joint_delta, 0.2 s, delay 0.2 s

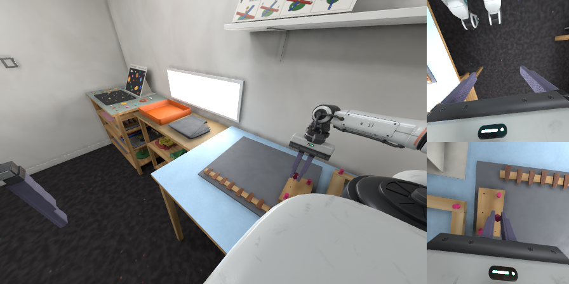R joints 85 122 -94 103 -78 87 -113, 175 -578 907, -1 21 -98, 100 5 0, 16. L joints 111 31 -88 99 -70 100 -110, 426 113 1088, 0 0 -100, 0 100 0, 128. Torso joints 366. Base. Head -45 35. Camera 132 -62 1353, 58 -58 -57, -71 -71 0

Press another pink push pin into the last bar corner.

R500503500502500499499484 L501501501503501500502500 B470500504 E500500
